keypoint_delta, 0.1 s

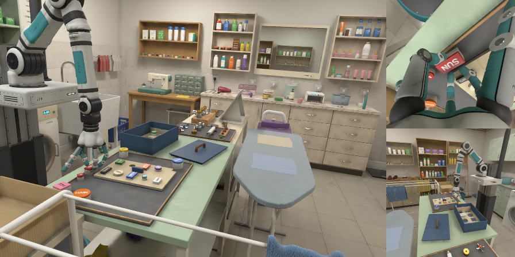R -392 473 1029, 0 100 -1, 94 0 -34, 39, tips 0 -27 147, 112 -37 130, 16 23 146, -16 23 147, -113 -37 129. Base. Camera 519, 2 27 96, 100 -7 0

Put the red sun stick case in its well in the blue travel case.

R500505500506501498494501502t500505498i499500501m498496499r503495498l501500501 B500500500
